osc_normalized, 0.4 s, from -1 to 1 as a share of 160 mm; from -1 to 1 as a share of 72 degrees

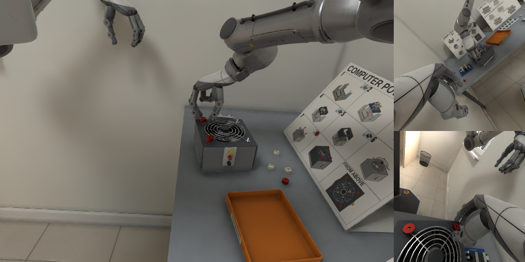R 532 -67 112, -2 2 -100, -25 97 2, 23, tips 15 31 134, 25 70 135, 6 70 135, -11 45 68. L 502 257 270, 0 -1 -100, -56 83 0, 49, tips 13 -18 134, 25 -84 135, 6 -84 135, -11 -84 131. Base. Camera -1 -447 438, 69 52 -50, 63 -77 7

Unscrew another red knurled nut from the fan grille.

[-0.006, 0.012, 0.001, 0.002, 0.000, -0.473, 0.56, 0.000, 0.000, 0.000, 0.000, 0.000, 0.000, 0.006, 0.002, 0.000, 0.000, -0.008, 0.007, 0.000, 0.000, 0.000, 0.000, 0.000, 0.000, 0.05, 0.000, 0.000, 0.000, 0.000, 0.000, 0.000, 0.000, 0.000, 0.000, 0.000, 0.000, 0.000, 0.000, 0.000, 0.000]
